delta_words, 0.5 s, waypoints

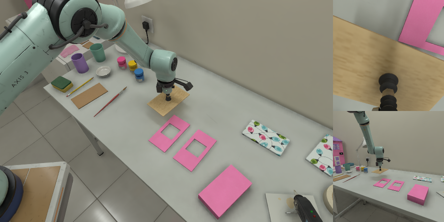R -43 674 609, 0 100 0, -16 0 -99, 0. Camera 1500, -6 78 63, 100 8 0

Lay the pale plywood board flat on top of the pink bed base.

R right 84 up 3 near 171 cw 3
